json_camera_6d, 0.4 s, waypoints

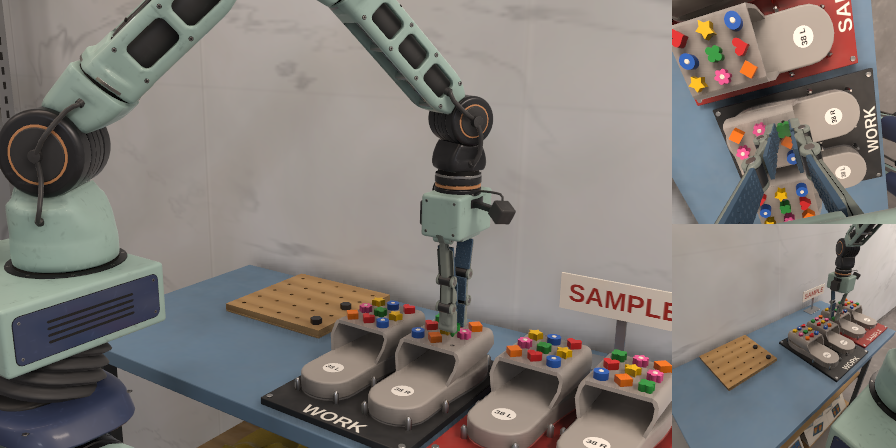R 168 130 1097, 0 97 25, -61 20 -77, 17. Base. Camera 536, -1 -97 -25
{"arm": {"position": [0.168, 0.130, 1.097], "rotation": [0.795, 0.147, -0.589, -0.607, 0.198, -0.770], "gripper": 0.017}, "base": [0.000, 0.000, 0.000]}

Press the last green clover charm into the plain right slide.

{"arm": {"position": [0.169, 0.149, 1.103], "rotation": [0.800, 0.144, -0.582, -0.600, 0.199, -0.775], "gripper": 0.008}, "base": [0.000, 0.000, 0.000]}
